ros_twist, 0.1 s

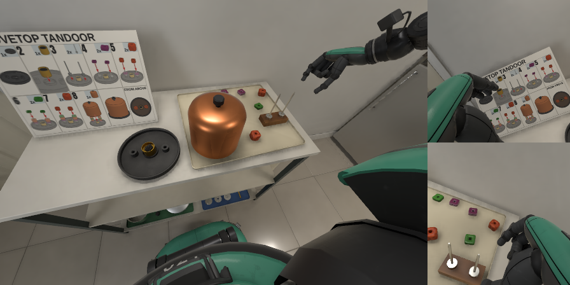R 444 -504 186, 4 37 -93, 99 -11 0, 37, tips 15 11 125, 15 82 126, 6 43 74, -10 40 66, -22 39 60. L 396 271 365, 34 -25 -91, -94 0 -35, 96, tips 15 12 123, 21 -106 124, 4 -106 125, -13 -107 122, -28 -104 102. Base. Camera 148 -29 443, 53 -24 -82, -34 -94 6

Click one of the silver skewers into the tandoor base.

right_twist: {linear: {x: 0.000, y: -0.004, z: -0.035}, angular: {x: 0.00, y: 0.00, z: 0.00}}
right_gripper: {position: 0.037}
right_thumb: {thumb_x: 0.000, thumb_y: 0.000, thumb_z: 0.000}
right_index: {index_x: 0.000, index_y: 0.000, index_z: 0.000}
right_middle: {middle_x: 0.000, middle_y: 0.000, middle_z: 0.000}
right_ring: {ring_x: 0.000, ring_y: 0.000, ring_z: 0.000}
right_little: {little_x: 0.000, little_y: 0.000, little_z: 0.000}
left_twist: {linear: {x: 0.000, y: 0.000, z: 0.000}, angular: {x: 0.00, y: 0.00, z: 0.00}}
left_gripper: {position: 0.096}
left_thumb: {thumb_x: 0.000, thumb_y: 0.000, thumb_z: 0.000}
left_index: {index_x: 0.000, index_y: 0.000, index_z: 0.000}
left_middle: {middle_x: 0.000, middle_y: 0.000, middle_z: 0.000}
left_ring: {ring_x: 0.000, ring_y: 0.000, ring_z: 0.000}
left_little: {little_x: 0.000, little_y: 0.000, little_z: 0.000}
cmd_vel: {linear: {x: 0.000, y: 0.000}, angular: {z: 0.00}}
